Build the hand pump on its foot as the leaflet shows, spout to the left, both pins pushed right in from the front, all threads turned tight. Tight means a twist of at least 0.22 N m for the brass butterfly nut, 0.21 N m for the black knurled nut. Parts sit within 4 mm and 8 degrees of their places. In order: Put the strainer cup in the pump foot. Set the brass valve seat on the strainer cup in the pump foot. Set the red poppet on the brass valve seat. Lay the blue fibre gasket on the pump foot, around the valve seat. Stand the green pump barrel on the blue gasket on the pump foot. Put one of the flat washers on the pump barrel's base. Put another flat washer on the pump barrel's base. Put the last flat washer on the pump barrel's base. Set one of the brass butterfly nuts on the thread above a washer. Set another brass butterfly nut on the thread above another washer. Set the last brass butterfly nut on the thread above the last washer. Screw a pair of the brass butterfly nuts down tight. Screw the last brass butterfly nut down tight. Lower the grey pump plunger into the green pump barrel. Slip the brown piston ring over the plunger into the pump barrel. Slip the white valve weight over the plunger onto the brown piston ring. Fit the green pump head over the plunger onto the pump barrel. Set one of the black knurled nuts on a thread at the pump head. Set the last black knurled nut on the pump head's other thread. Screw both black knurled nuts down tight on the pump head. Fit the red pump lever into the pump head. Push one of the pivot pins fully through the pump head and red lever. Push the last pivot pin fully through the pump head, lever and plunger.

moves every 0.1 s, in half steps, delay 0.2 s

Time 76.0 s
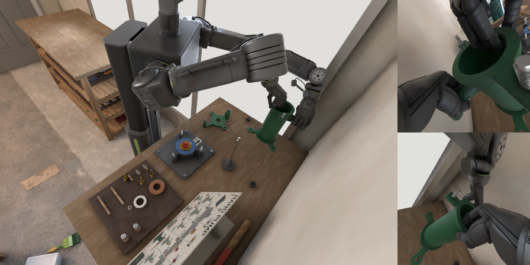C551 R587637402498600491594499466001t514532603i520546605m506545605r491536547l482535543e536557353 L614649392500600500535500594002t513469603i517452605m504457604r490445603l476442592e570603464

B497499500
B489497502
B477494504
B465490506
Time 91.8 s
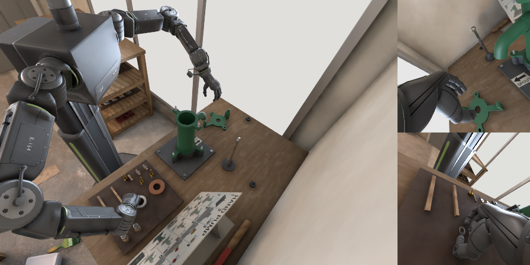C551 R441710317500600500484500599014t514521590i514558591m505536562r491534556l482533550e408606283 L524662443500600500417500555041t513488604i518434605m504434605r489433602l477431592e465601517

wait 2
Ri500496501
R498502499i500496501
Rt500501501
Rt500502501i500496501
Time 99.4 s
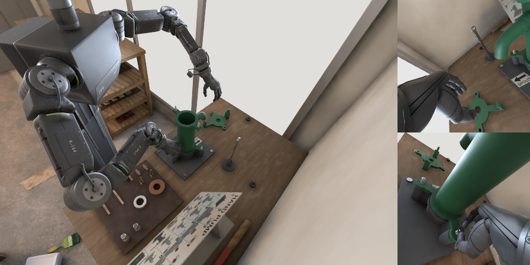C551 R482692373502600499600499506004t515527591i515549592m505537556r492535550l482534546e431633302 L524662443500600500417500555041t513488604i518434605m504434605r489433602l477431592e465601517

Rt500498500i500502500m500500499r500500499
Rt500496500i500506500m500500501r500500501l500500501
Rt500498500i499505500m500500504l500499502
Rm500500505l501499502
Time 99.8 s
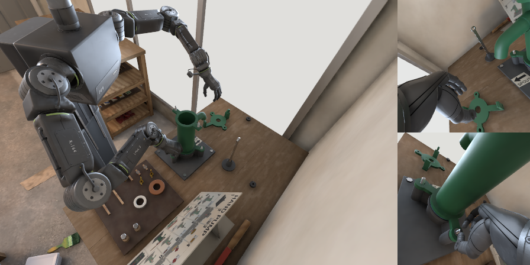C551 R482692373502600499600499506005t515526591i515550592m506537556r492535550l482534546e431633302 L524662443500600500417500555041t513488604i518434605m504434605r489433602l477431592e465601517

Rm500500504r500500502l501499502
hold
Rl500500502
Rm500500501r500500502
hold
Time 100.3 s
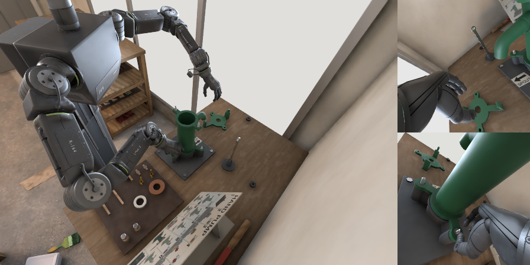C551 R482692373502600499600499506009t514524591i514555592m506537561r492535553l482533549e431633302 L524662443500600500417500555041t513488604i518434605m504434605r489433602l477431592e465601517

hold
R492480498500498500500r500499501
R481462493500492500500
R451464481500480500500
R420480466500468500500
R397498454499458502500e421444433
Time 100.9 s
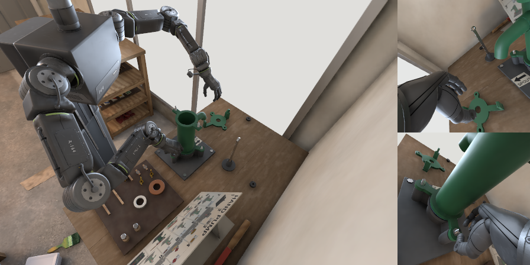C551 R482690373501600499600499507009t515524591i514555592m506537562r492534555l482533550e430632301 L525662443500600500417500555041t513488604i518434605m504434605r489433602l477431592e465601517

R390512451501454503500e411438435
R389526452501452503500e409440445
R391540453501452503500e412444456
R394550455501452503500
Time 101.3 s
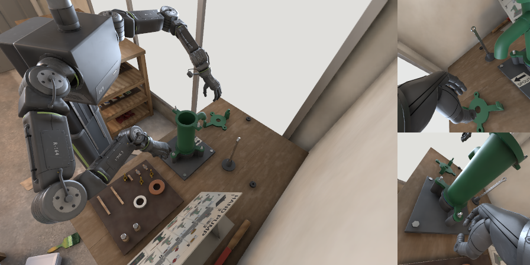C551 R467687366502600499596499528009t515524591i514555592m506537562r492534555l482533550e419624291 L524662443500600500417500555041t513488604i518434605m504434605r489433602l477431592e465601517

R400558456501452503500
R419568465501462503500
R441570475501472503500
R467552485
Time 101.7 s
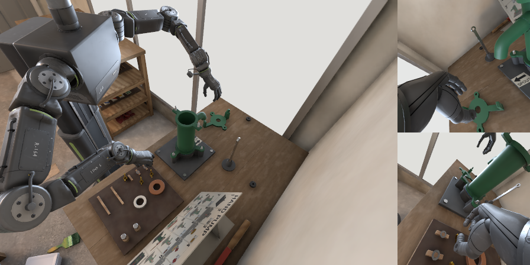C551 R450695359501600499585500553009t515524591i514555592m506537562r492534555l482533550e405615285 L524662443500600500417500555041t513488604i518434605m504434605r489433602l477431592e465601517

R485528494
hold
hold
hold
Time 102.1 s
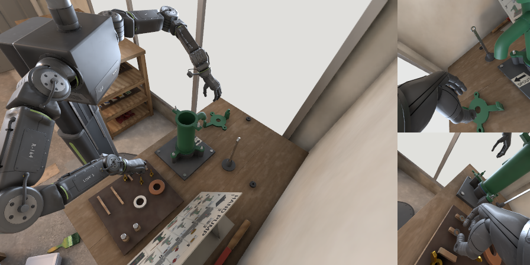C551 R442704355500600500577500563009t515524591i514555592m506537562r492534555l482533550e402616285 L524662442500600500417500555041t513488604i518434605m504434605r489433602l477431592e465601517

hold
hold
R499500502
hold
hold
R499498502
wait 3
R497508501t500497500i500503500
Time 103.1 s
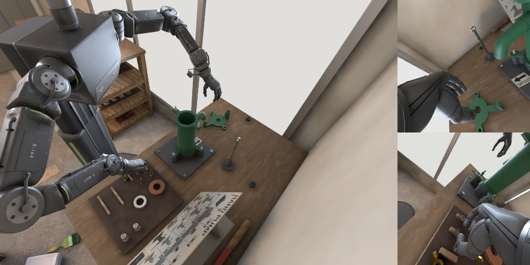C551 R442704356500600500577500563009t515524591i514555592m506537562r492534555l482533550e402616285 L524662443500600500417500555041t513488604i518434605m504434605r489433602l477431592e465601517

R496516500t500496500
R496522500
R498520499
R498514499
hold
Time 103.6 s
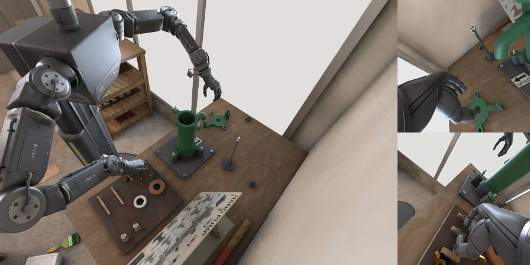C551 R442706356500600500577500563014t514521591i514558592m506537562r492534555l482533550e402617285 L524662443500600500417500555041t513488604i518434605m504434605r489433602l477431592e465601517

hold
hold
Rt500503500i500497500
Rt500505500i500495500
Ri500495500
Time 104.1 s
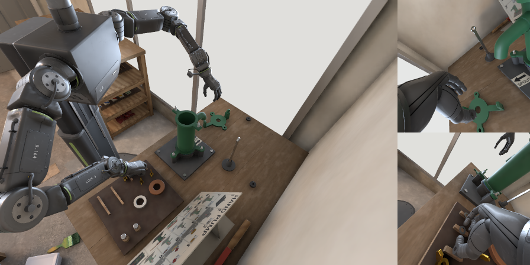C551 R442708355500600500577500563014t514520591i514558592m506537562r492534555l482533550e402618286 L524662443500600500417500555041t513488604i518434605m504434605r489433602l477431592e465601517

Ri501494500
Rt500502500i501494500
Ri501494500
Rt500499499i500498499
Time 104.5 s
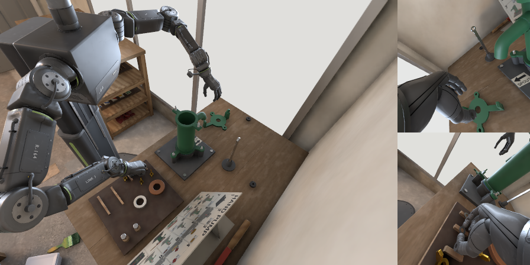C551 R442708356500600500577500563007t515525591i515552592m506537562r492534555l482533550e402618286 L524662443500600500417500555041t513488604i518434605m504434605r489433602l477431592e465601517

Rt500501498i500498498m500500499
Rt500503498i500497498m500500497r500500498l500500498
Rl501500498
Rt501503499i501496498m500500497r500500497
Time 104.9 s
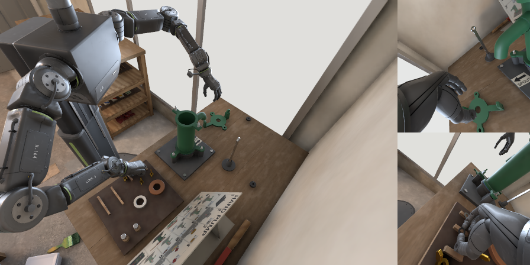C551 R442708355500600500577500563005t514525590i515549591m506537562r492534555l482533550e402618286 L524662443500600500417500555041t513488604i518434605m504434605r489433602l477431592e465601517

Rt501504499i501495498m500500497l501500498
Rr500500498l500500498
Rm500500497r500500498l500500498
Rr500500498l500500498
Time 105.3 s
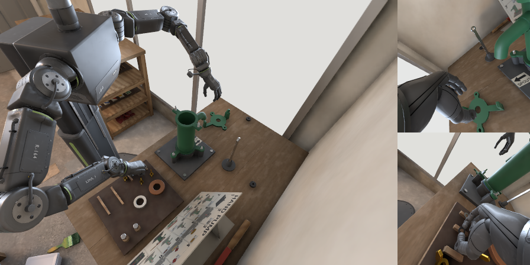C551 R442708356500600500577500563004t515526590i516548591m506537558r492534552l483533547e403618286 L524662443500600500417500555041t513488604i518434605m504434605r489433602l477431592e465601517

Rm500500498r500500498
hold
R497490501
R495470504
R485456522500498500500t500505498m500501499r499501499l500501499
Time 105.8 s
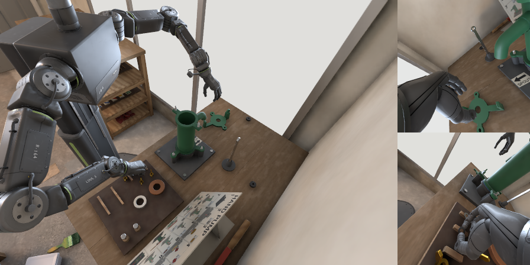C551 R442708356500600500577500563004t515526591i516548591m506537555r492534550l482533545e403618286 L524662443500600500417500555041t513488604i518434605m504434605r489433602l477431592e465601517

R470456552500496500500
R481462561500490500500
R521466544500482500500
R567466511500474500500
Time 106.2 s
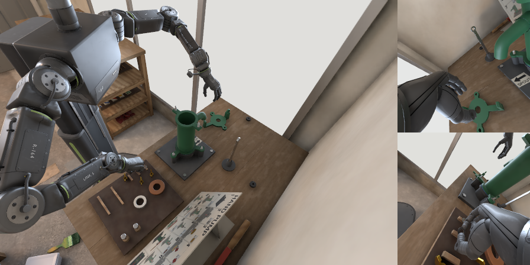C551 R441704357500600500577500564004t514525591i516547591m506537554r492534549l482533545e402617285 L524662442500600500417500555041t513488604i518434605m504434605r489433602l477431592e465601517

R601468482500472500500e562460496
R615470465501472498500e569446496
R620470456501472498500
R622470457502472501500
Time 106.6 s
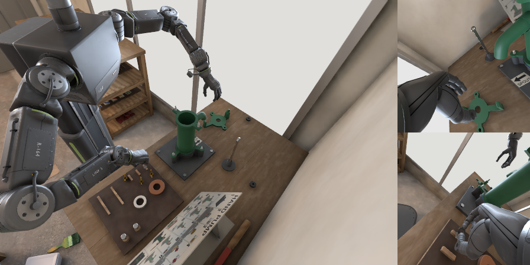C551 R448698363499600499568501573004t514526591i516547591m506538554r491534549l482534544e409616285 L524662443500600500417500555041t513488604i518434605m504434605r489433602l477431592e465601517

R624468461500472500500e597430519
R629468468498474499500t501506497i500497500r500501499l500501500e597440528
R631468481499472497500e581474533
R632468500501470498500
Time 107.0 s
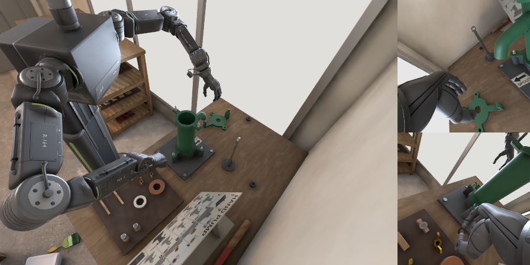C551 R465694357499600500557501582004t514526591i516547591m506538554r491534549l482534544e423605286 L524662442500600500417500555041t513488604i518434605m504434605r489433602l477431592e465601517

R627470520503470499500
R620472539503468499500
R616474555501470498500
R612476567501470498500
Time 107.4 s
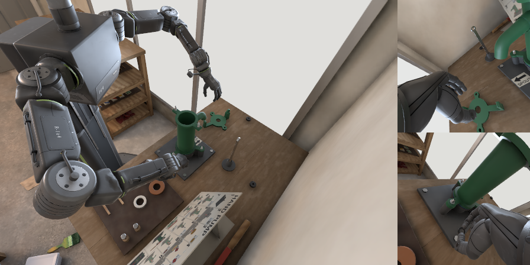C551 R487689353500600499542501591004t514526591i515547592m506538554r492535548l482535544e436603292 L525662443500600500417500555041t513488604i518434605m504434605r489433602l477431592e465601517

R607480575501472498500
R601482581501472498500e589524606
R599482585498472499500
R566488586498474499500
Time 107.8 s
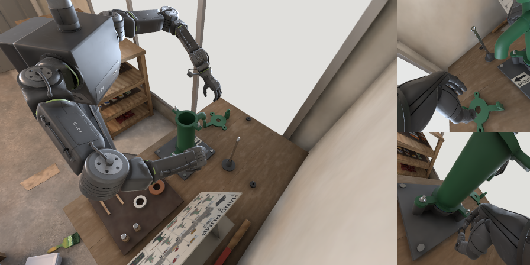C551 R510685363500600500524500597004t514526591i515547592m506538554r492535548l482535544e451608305 L525662443500600500417500555041t513488604i518434605m504434605r489433602l477431592e465601517

R509498588499478497500
R463518576501484498500
R447538552
R458542529e499518509
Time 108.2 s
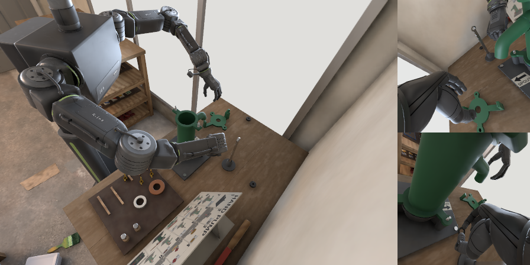C551 R522683378499600500509500600004t514526591i515547592m506538554r492535548l482535544e463611322 L525662443500600500417500555041t513488604i518434605m504434605r489433602l477431592e465601518

R475532511e500512507
Re501504505
hold
hold
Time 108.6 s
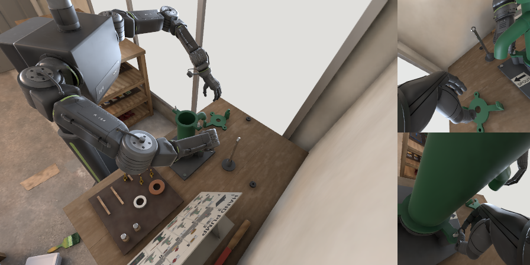C551 R516688385500600500504500600004t514526591i515547592m506538554r492535548l482535544e463614323 L524662443500600500417500555041t513488604i518434605m504434605r489433602l477431592e465601518

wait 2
R498498499
hold
R498498496
hold
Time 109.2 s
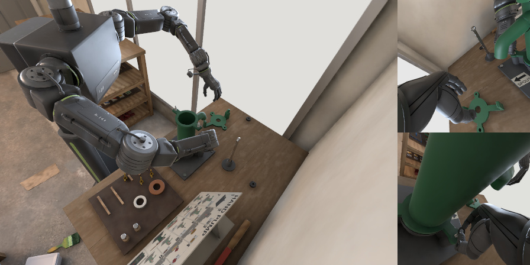C551 R515690385500600500505500600004t514526591i515547592m506538554r492535548l482535544e462614323 L524662443500600500417500555041t513488604i518434605m504434605r489433602l477431592e465601518

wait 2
R497498501
hold
R497498501498500499500
R500500500491500499500
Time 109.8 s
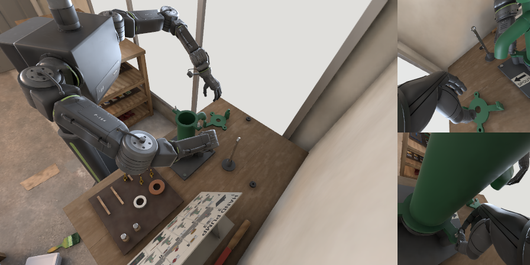C551 R515690385500600500505500600004t514526591i515547592m506538554r492535548l482535544e462614323 L524662443500600500417500555041t513488604i518434605m504434605r489433602l477431592e465601518

R500500500484500500500
R502500501477500500500
R502502501477500500500
R502500501482500499500
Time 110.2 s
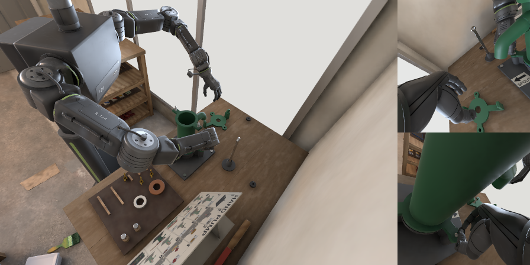C551 R516690385500600495505505600004t514526591i515547592m506538554r492535548l482535544e463612324 L524662443500600500417500555041t513488604i518434605m504434605r489433602l477431592e465601518

hold
hold
hold
hold
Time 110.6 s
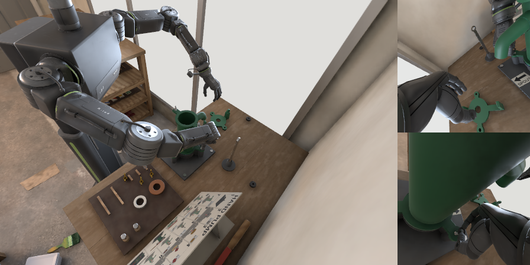C551 R516690385500599485505515599004t514526591i515547592m506538554r492535548l482535544e466609327 L525662443500600500417500555041t513488604i518434605m504434605r489433602l477431592e465601518

hold
hold
R496500500
hold
R496500500
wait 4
R498504499t502506497
R498508496
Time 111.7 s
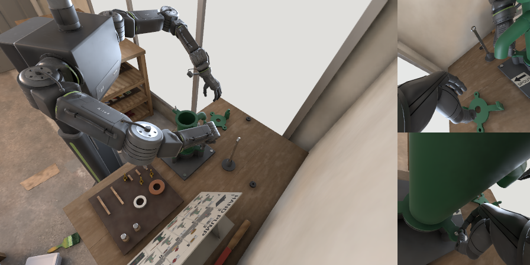C551 R516690385500599485505515599004t514526591i515547592m506538554r492535548l482535544e466609327 L525662443500600500417500555041t513488604i518434605m504434605r489433602l477431592e465601518

R497508498
hold
R498502499
R498500499
